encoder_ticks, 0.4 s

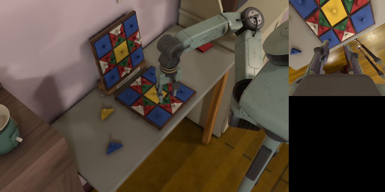R joints 63 108 -65 133 -60 94 -72, 527 55 138, 1 0 -100, -53 -85 0, 47. Torso joints 592. Base. Camera 56 736 1133, 41 -48 -77, -77 -64 -1
2760,3279,1309,3564,1365,3123,1228,47,592,0,0,2048

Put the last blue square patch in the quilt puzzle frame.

2833,3278,1409,3530,1435,3207,1168,100,592,0,0,2048
